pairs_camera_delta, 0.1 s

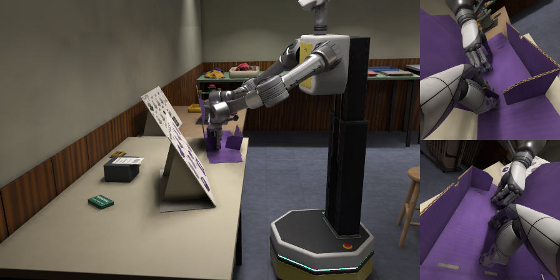R 36 -5 2144, 2 96 27, -18 27 -95, 76, tips 11 5 134, 25 97 135, 6 97 135, -11 98 131. L 36 33 1990, 5 96 28, 29 26 -92, 0, tips 17 -40 134, 24 -53 135, 6 -54 133, -11 -53 131. Base. Camera 1385, -3 -96 -28

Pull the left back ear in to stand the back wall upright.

R: position x=+2 y=+11 z=+5 rotation rx=+0.4 ry=+0.1 rz=-0.8 grip=-15 thumb thumb_x=+1 thumb_y=+7 thumb_z=+0 index index_x=+0 index_y=+0 index_z=+0 middle middle_x=+0 middle_y=-2 middle_z=+2 ring ring_x=+0 ring_y=+1 ring_z=+0 | L: position x=+1 y=+16 z=+4 rotation rx=-0.4 ry=-0.4 rz=+1.0 thumb thumb_x=+4 thumb_y=-32 thumb_z=-14 index index_x=-5 index_y=+18 index_z=-9 middle middle_x=-1 middle_y=+6 middle_z=-3 ring ring_x=+0 ring_y=+5 ring_z=-2 | base forward=+0 left=+0 turn_left=+0.0
